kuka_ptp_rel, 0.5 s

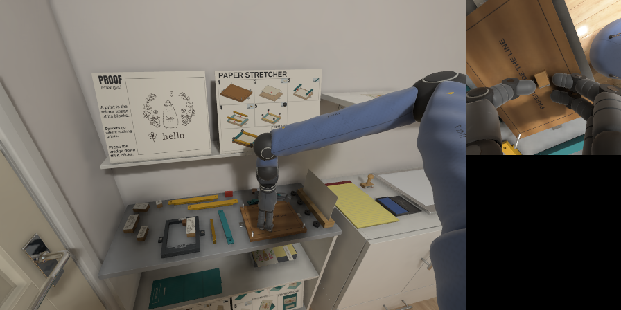R joints 115 47 -127 120 -72 4 15, 643 -321 25, -1 -10 -99, -81 58 -5, 24, tips 0 -24 159, 15 23 160, -15 23 160. Torso joints 597. Base. Head -16 28. Camera 144 -31 641, 85 -23 -47, -27 -96 0

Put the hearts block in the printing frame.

PTP_REL {A1 -0.08, A2 0.00, A3 0.01, A4 0.09, A5 0.02, A6 -0.11, A7 0.11}
GRIP(14.9)
SET_thumb({thumb_x 0.0, thumb_y 4.2, thumb_z 0.0})
SET_index({index_x 0.0, index_y -4.7, index_z 0.3})
SET_middle({middle_x 0.0, middle_y -5.8, middle_z -0.1})
